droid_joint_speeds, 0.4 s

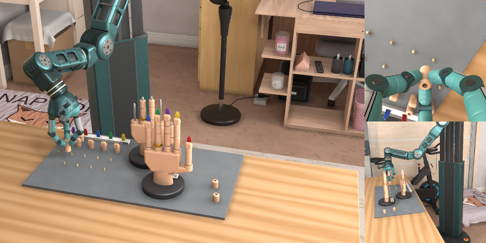R joints 61 33 70 40 -106 89, 363 -401 942, 0 0 -100, -77 -64 0, 12, tips 0 -14 151, 11 6 151, -14 8 152. Torso joints 789. Base. Camera 1778 -823 1792, -76 44 -48, 50 87 1

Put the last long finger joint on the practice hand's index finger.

[-0.35, -0.17, 0.84, 0.07, -0.11, 0.87, 1.00, 0.000, 0.000, 0.000, 0.000, 0.000, 0.000, 0.000, 0.000, 0.000, 0.000, 0.000, 0.000, 0.000]
